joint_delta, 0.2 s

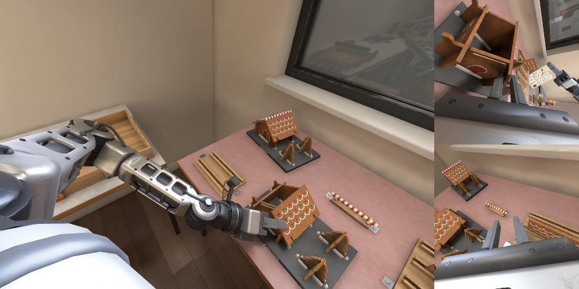R joints 69 90 -101 127 13 -23 -111, 435 -306 184, 78 26 -57, 32 -95 0, 28. L joints 53 48 -105 119 -33 -26 -34, 366 14 103, 51 -75 -41, -25 -59 77, 16. Torso joints 466. Base. Camera 112 42 566, 63 38 -68, 51 -86 0

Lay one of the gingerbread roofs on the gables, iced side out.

L500500500500500500500512 B500500500
